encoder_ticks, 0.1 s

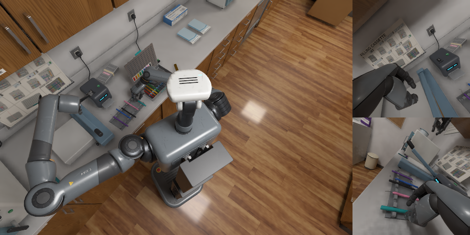R joints 44 28 -47 82 90 -64 -51, 547 29 43, -9 17 -98, -3 98 18, 4, tips 16 32 124, 25 61 125, 6 44 75, -13 40 67. L joints 96 121 -88 125 -100 66 -127, 458 368 313, 0 0 -100, -90 -43 0, 5, tips 16 -31 123, 25 -61 125, 6 -44 75, -13 -40 67. Torso joints 756. Base. Camera -150 187 1121, 36 -26 -90, -52 -85 4
2549,2368,1514,2980,3067,1317,1462,4,16,32,124,25,61,125,6,44,75,-13,40,67,3141,3425,1044,3468,915,2804,609,5,16,-31,123,25,-61,125,6,-44,75,-13,-40,67,756,0,0,2048

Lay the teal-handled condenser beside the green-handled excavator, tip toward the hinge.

2545,2360,1514,2963,3072,1319,1438,4,17,32,124,25,61,125,6,44,75,-13,41,67,3141,3425,1044,3467,915,2804,608,5,17,-31,123,25,-61,125,6,-44,74,-13,-40,67,756,0,0,2048
